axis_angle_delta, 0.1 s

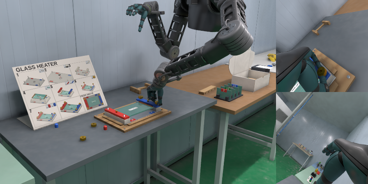R 420 42 449, 46 54 -70, 44 54 71, 96, tips 15 -12 123, 21 106 124, 4 106 125, -13 107 122. L 349 172 47, -1 1 -100, -16 99 1, 13, tips 18 -27 106, 18 -67 108, 6 -45 64, -11 -43 56. Base. Camera 746 1420 546, -22 -92 -31, -97 24 0

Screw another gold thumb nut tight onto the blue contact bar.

right position: 0.0 0.0 0.0
left position: -0.1 -0.1 0.0; rotation: -0.03 0.01 1.00 18.0; gripper: 1.4; thumb: 0.0 0.0 0.0; index: 0.0 0.0 0.0; middle: 0.0 0.0 0.0; ring: 0.0 0.0 0.0
base: 0.0 0.0 0.0
